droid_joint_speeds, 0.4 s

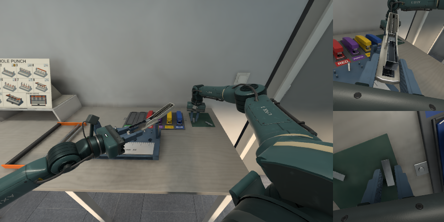R joints 92 51 -116 48 -70 74 31, 538 -503 877, -3 3 -100, 61 80 0, 23. L joints 66 34 -79 112 -112 16 2, 440 -98 1043, 25 -95 -20, -97 -25 0, 34. Torso joints 397. Base. Camera 107 -44 1344, 72 -41 -55, -49 -87 0

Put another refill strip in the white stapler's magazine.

[0.00, 0.00, 0.00, 0.00, 0.00, 0.00, 0.00, 0.93, 0.00, 0.00, 0.00, 0.00, 0.00, 0.00, 0.00, 0.82, 0.000, 0.000, 0.000, 0.000]
